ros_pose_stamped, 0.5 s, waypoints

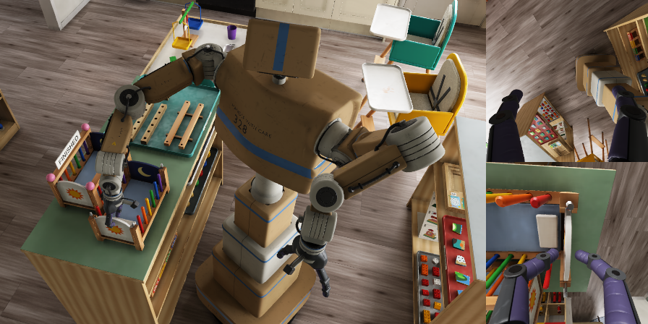R 497 -282 175, 10 -10 -99, 87 49 4, 23, tips 0 -20 146, 0 19 147. L 325 374 453, 0 0 -100, 0 -100 0, 126, tips 0 75 146, 0 -74 147. Base. Camera 800 568 1439, -49 -43 -76, -69 72 4
right_pose: {position: {x: 0.4965, y: -0.2824, z: 0.1754}, orientation: {x: 0.502, y: 0.862, z: -0.019, w: 0.070}}
right_gripper: {position: 0.0228}
right_thumb: {thumb_x: 0.0000, thumb_y: -0.0201, thumb_z: 0.1462}
right_index: {index_x: 0.0000, index_y: 0.0193, index_z: 0.1467}
left_pose: {position: {x: 0.3247, y: 0.3745, z: 0.4527}, orientation: {x: 1.000, y: 0.000, z: -0.001, w: 0.001}}
left_gripper: {position: 0.1261}
left_thumb: {thumb_x: 0.0000, thumb_y: 0.0745, thumb_z: 0.1460}
left_index: {index_x: 0.0000, index_y: -0.0741, index_z: 0.1465}
base: {forward: 0.0000, left: 0.0000, turn_left: 0.000}

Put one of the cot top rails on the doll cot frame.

right_pose: {position: {x: 0.4349, y: -0.3184, z: 0.2180}, orientation: {x: 0.430, y: 0.901, z: -0.016, w: 0.058}}
right_gripper: {position: 0.0343}
right_thumb: {thumb_x: 0.0000, thumb_y: -0.0252, thumb_z: 0.1462}
right_index: {index_x: 0.0000, index_y: 0.0245, index_z: 0.1467}
left_pose: {position: {x: 0.3246, y: 0.3748, z: 0.4527}, orientation: {x: 1.000, y: 0.000, z: -0.001, w: 0.000}}
